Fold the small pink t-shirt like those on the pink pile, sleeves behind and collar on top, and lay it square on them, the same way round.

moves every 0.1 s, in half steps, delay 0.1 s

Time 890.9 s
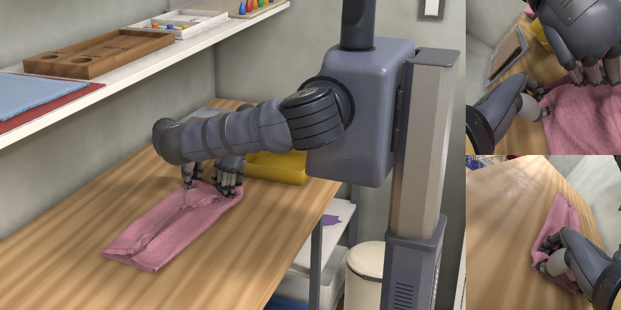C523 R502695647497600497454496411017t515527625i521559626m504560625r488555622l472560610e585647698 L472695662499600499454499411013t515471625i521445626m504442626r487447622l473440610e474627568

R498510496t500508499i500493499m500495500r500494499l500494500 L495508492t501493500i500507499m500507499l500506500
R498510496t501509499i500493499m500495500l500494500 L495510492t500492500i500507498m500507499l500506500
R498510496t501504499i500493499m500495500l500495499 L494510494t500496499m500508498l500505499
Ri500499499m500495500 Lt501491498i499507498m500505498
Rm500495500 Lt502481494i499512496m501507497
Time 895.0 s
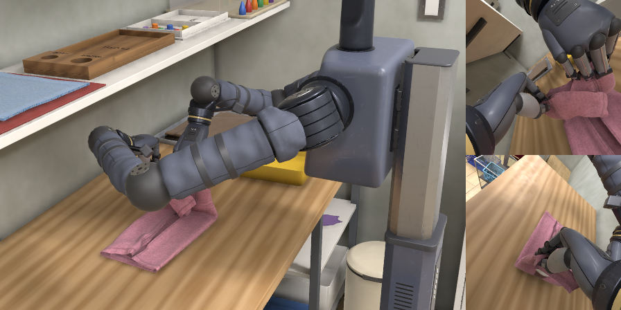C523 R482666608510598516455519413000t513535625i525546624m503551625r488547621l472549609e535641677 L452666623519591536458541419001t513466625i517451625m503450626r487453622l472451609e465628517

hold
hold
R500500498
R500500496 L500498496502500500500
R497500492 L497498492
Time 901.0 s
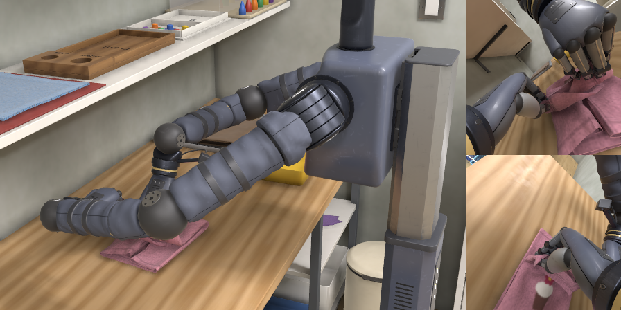C523 R464684572512597523456526414000t513535625i525546624m503551625r488547621l472549609e514629647 L434684588526582551462557427001t513466625i517451625m503450626r487453622l472451609e472638506

R495504486 L495502484502502500500
R497504488 L495502486502502500500
R499502490 L497502490
hold
hold
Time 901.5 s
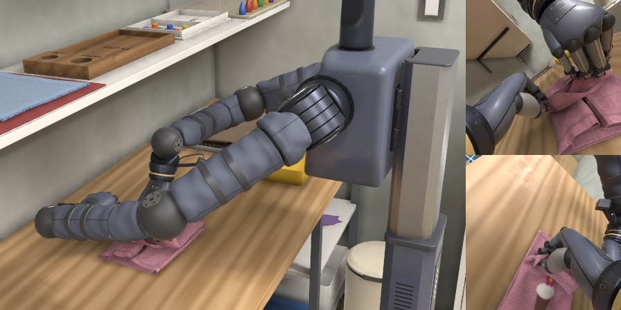C523 R463685569512596524455526415000t513535625i525546624m503551625r488547621l472549609e513628643 L433685584527581552462559429001t513466625i517451625m503450626r487453622l472451609e472638507

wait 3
R500494500 L500494500
R500488502 L502486500
R502480502 L502480500
R502476500498500500500 L502476500500498498500
R502474500 L500476502
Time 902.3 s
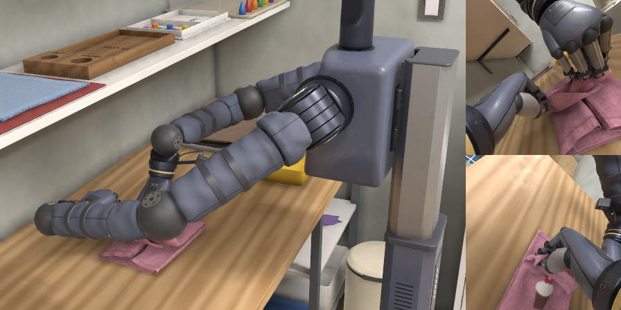C523 R463683569512596524455526415000t513535625i525546624m503551625r488547621l472549609e513627644 L433683584527581552462558428001t513466625i517451625m503450626r487453622l472451609e472637505

R500478500 L500478502
R500486498500498500500 L498486498
R498494494498498502500 L496494494
R495502488 L495504488
R491510483498500502500 L491510483
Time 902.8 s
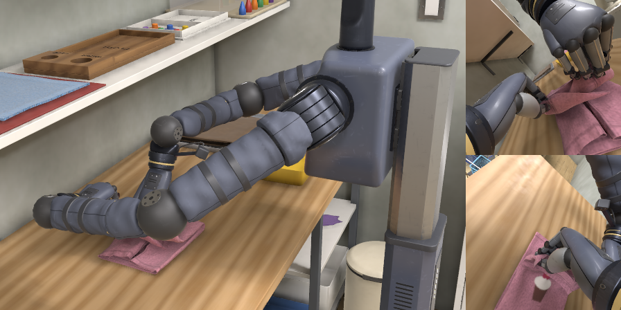C523 R463678568511597522455525414000t513535625i525546624m503551625r488547621l472549609e512626644 L433678584527581552463559428001t513466625i517451625m503450626r487453622l472451609e472636503

R493516485498500502500 L493516485
R497518492 L497518492
R498520496498500500500 L498520496
R500520498498500500500 L500520498
R500516500498500502500 L500516500
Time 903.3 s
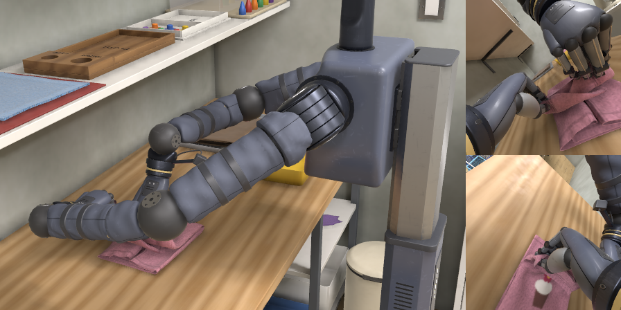C523 R461682565511597521455523414000t513535625i525546624m503551625r488547621l472549609e513628641 L431682581527581552463559428001t513466625i517451625m503450626r487453622l472451609e472637505

R500510500 L500512500e498498504
R500506500
hold
hold
hold
hold
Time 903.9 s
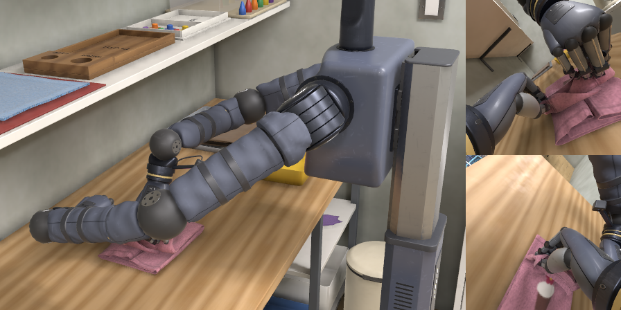C523 R461685565510598520455522413000t513535625i525546624m503551625r488547621l472549609e513630641 L431685580527581552463559428001t513466625i517451625m503450626r487453622l472451609e472637506

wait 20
R500500500498500500500t504522492i495493497m501496498r499502501l499502501 L500500500498500502500t504477491i502512495m501504497r500497500l499498501
Rt503505497i496507501m501510500r499509501l497512503 L500500500496500504500t503494497i503497500m501490500r500488501l497488503
R500498500496500502500t502485500i499524502m500522501r499526501l499528501 L500498500492500505500t502514499i503476502m501480500r499473501l498476502
R500498500494500504500t503478500i499528501m500525501r500526500l502529499 L500498500488498505500t502522500i502470501m501478500r500474501l502471499
R500498500492500503500t501477501i499527498m500518500r501517499l503519498 L502496500483500507500t500523500i501476499r501485499
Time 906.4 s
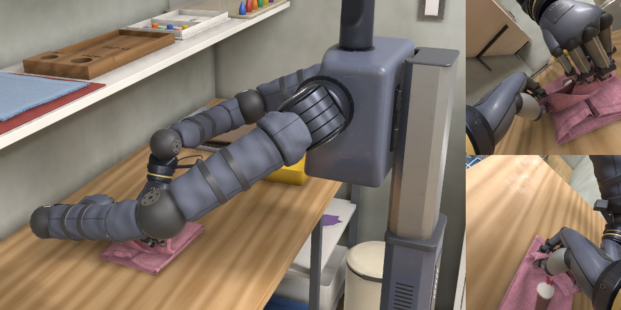C523 R461685565509598517455520413020t514529624i522561627m504566626r486565623l470569611e513630642 L431685580525584548461554426021t515471624i520436627m504435626r486433623l470433612e472637505

R500498498492500503500t500489500i499515498m500510499r501510499l502508499 L502496500481500509500t500511500i501490498m500488499r501491499l502491498
R498498500492500505500i499505499r501506499 L500496500481500511500m500493500l501497499
R498498498492500505500r500504500e503502514 L500496500481500511500
R498498498492500503500 L500496498481500511500l500499500
R498498500492500503500e501496514 L500496500481500511500
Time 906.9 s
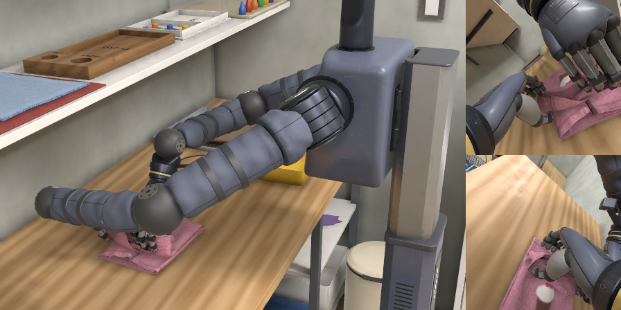C523 R460684564505599510454511412053t515513624i521580625m504581625r487580622l472583610e515632645 L431684580517593533457537418053t515487624i521420625m504419626r487420622l473418609e471632501

R500498500490500505500e501494518 L502498500481500509500
R500498500492500505500 L500498500481500509500
R500500500492502503500 L500498500483500509500
R500500498494500502500 L500496500487500507500
R498498498496500502500 L502498500490500505500
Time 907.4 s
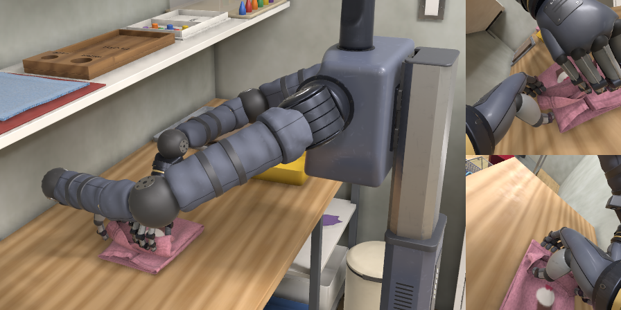C523 R460684564501600502454502411053t515513624i521580625m504581625r487581622l472583610e516632649 L430684579509598517455519413053t515487624i521420625m504419626r487420622l472417609e469628500

R498498500496500502500 L502500500492500503500
R500500500
L500498500
hold
hold
L500500500
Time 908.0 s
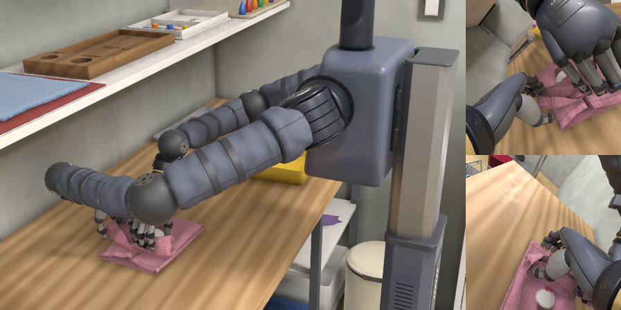C523 R460684563500600500454500411053t515513624i521580625m504581625r487581622l472583610e516633650 L430684579507599513454514412053t515487624i521420625m504419626r487420622l472417609e469626500

hold
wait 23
R504496506496500504500t500494500i500507500m500506500r500507500l500507499 L504496506496500504500t500506500i500493500m500494500r500493500l500493500
R507492511492500505500t500492500i500508500m500508500r500508500l500508499e508502529 L505492510490500505500t500508500i500492500m500492500r500491500l501495500
R511490519485500507500 L509488519483500509500t500506500l501498500e489476507
R512490523481500509500t500497500 L512488525479500513500l500498500
